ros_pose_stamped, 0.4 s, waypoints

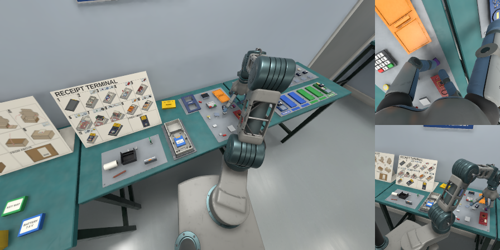R 609 -191 52, 4 -5 -100, -76 -65 0, 13, tips 0 -16 157, 124 0 138, 0 16 157, -124 0 138. Base. Camera 13 159 636, 59 -4 -81, -6 -100 0
pose: {position: {x: 0.6094, y: -0.1911, z: 0.0521}, orientation: {x: 0.907, y: -0.420, z: 0.028, w: 0.012}}
gripper: {position: 0.0132}
thumb: {thumb_x: 0.0000, thumb_y: -0.0164, thumb_z: 0.1575}
index: {index_x: 0.1242, index_y: 0.0000, index_z: 0.1380}
middle: {middle_x: 0.0000, middle_y: 0.0158, middle_z: 0.1572}
ring: {ring_x: -0.1236, ring_y: 0.0000, ring_z: 0.1385}
base: {forward: 0.0000, left: 0.0000, turn_left: 0.000}

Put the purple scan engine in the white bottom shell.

pose: {position: {x: 0.6064, y: -0.1878, z: 0.0550}, orientation: {x: 0.907, y: -0.420, z: 0.017, w: 0.008}}
gripper: {position: 0.0138}
thumb: {thumb_x: 0.0000, thumb_y: -0.0172, thumb_z: 0.1577}
index: {index_x: 0.1236, index_y: 0.0000, index_z: 0.1380}
middle: {middle_x: 0.0000, middle_y: 0.0161, middle_z: 0.1570}
ring: {ring_x: -0.1240, ring_y: 0.0000, ring_z: 0.1382}
